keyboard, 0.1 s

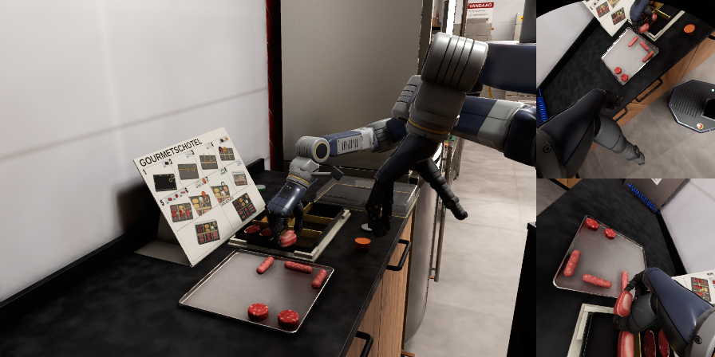R 35 491 1003, 0 100 0, -71 0 -70, 32, tips 15 14 124, 15 77 125, 6 44 69, -10 41 61, -21 40 55. L 225 276 623, 32 93 -20, 79 -37 -48, 96, tips 15 12 123, 21 -106 124, 4 -106 125, -13 -107 122, -28 -104 102. Base. Camera 549, -1 31 95, 100 3 0

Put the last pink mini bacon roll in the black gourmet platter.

R> d11 w12 q4 x15
